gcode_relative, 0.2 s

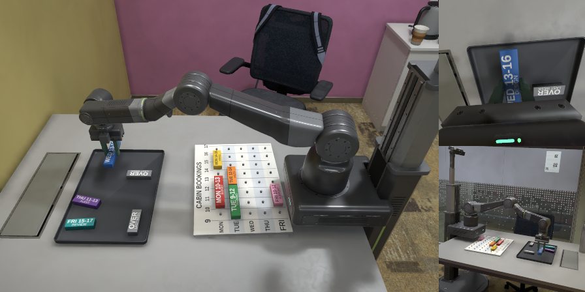R 810 -185 75, 0 0 -100, -100 -1 0, 31. Base. Camera 400 793 932, 0 -77 -64, -100 -1 1

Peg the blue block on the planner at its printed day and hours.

G91 G1 X-40.6 Y-0.7 Z14.7 A0.0 B0.0 C0.0 S21.1
